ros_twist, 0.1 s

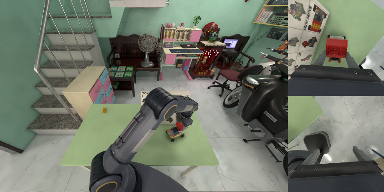R 220 -441 1014, 0 1 -100, -10 -99 -1, 110. L 506 -61 862, 1 0 -100, -70 -71 0, 63. Base. Camera 46 32 1506, 67 30 -67, 40 -91 0

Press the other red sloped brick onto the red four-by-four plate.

right_twist: {linear: {x: -0.003, y: 0.000, z: 0.001}, angular: {x: 0.00, y: 0.00, z: 0.00}}
right_gripper: {position: 0.110}
left_twist: {linear: {x: -0.003, y: 0.000, z: -0.004}, angular: {x: 0.00, y: 0.00, z: 0.00}}
left_gripper: {position: 0.052}
cmd_vel: {linear: {x: 0.000, y: 0.000}, angular: {z: 0.00}}
